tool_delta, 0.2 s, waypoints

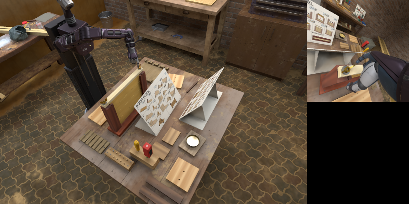R -188 862 1079, -1 100 0, 24 1 -97, 40, tips 13 3 104, 20 76 105, 4 34 54, -8 34 56, -18 32 50. Base. Camera 1232, -6 77 64, 100 8 0

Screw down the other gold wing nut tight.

R471526480499501483499t500500500i500500500m500500500l500500499 B500500500
